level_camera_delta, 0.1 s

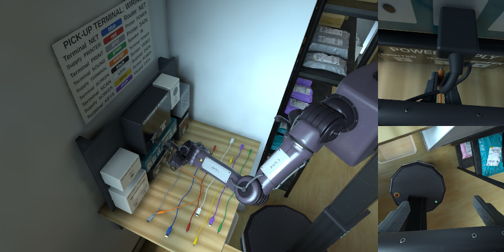R 510 1000 817, 13 99 10, 61 -16 77, 110. L -90 1053 740, -50 83 25, 44 -1 90, 11. Base. Camera 1110, 0 73 69, 100 0 0

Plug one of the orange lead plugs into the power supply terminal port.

R500500500 L499499501499500499489 B500500500
